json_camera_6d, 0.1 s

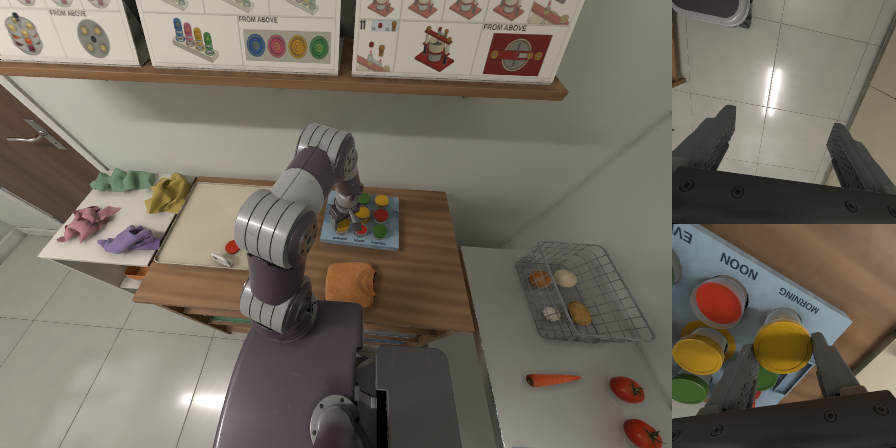R 22 -8 888, -8 43 90, -84 46 -29, 55. L -411 748 288, 0 54 84, -7 84 -54, 94. Base. Head -86 57. Camera 839, 0 -54 -84
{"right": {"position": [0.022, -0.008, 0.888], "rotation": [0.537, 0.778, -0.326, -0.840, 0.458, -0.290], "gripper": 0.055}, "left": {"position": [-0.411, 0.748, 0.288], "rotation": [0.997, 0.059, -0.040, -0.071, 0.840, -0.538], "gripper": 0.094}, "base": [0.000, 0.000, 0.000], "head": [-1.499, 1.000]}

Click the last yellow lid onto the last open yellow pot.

{"right": {"position": [0.022, -0.001, 0.901], "rotation": [0.537, 0.779, -0.323, -0.840, 0.461, -0.285], "gripper": 0.044}, "left": {"position": [-0.411, 0.748, 0.288], "rotation": [0.997, 0.059, -0.040, -0.071, 0.839, -0.539], "gripper": 0.094}, "base": [0.000, 0.000, 0.000], "head": [-1.498, 1.000]}
